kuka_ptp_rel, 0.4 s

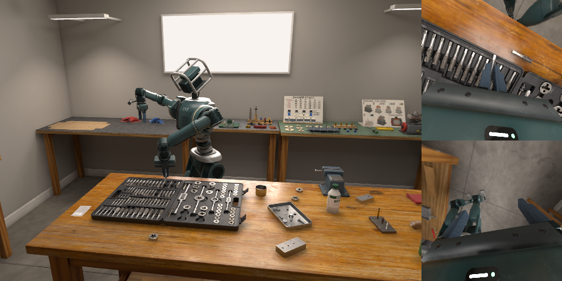R joints 136 88 -111 126 107 -109 41, 301 -368 241, 0 1 -100, 0 -100 -1, 110. L joints -43 114 20 107 -57 61 -96, 371 342 74, -13 -30 -94, -92 39 0, 7. Torso joints 454. Base. Camera 872 1869 756, -44 -85 -29, -89 46 -1

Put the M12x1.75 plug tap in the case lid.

R: PTP_REL {A1 0.01, A2 -0.05, A3 0.01, A4 0.03, A5 0.04, A6 0.00, A7 0.08}
L: PTP_REL {A1 -4.45, A2 1.94, A3 2.87, A4 -4.52, A5 2.04, A6 3.56, A7 -12.17}
L: GRIP(0.0)
